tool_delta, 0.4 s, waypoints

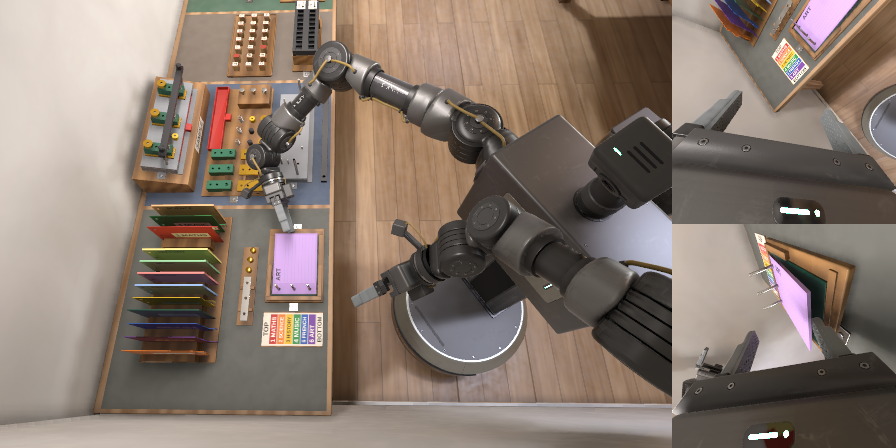R -164 996 404, 32 32 -89, -1 94 34, 75. L 59 778 176, -60 78 -15, 68 61 41, 110. Base. Camera 1063, -3 92 38, 100 3 0

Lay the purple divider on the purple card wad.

R521439481493529481450 L500500500 B500500500
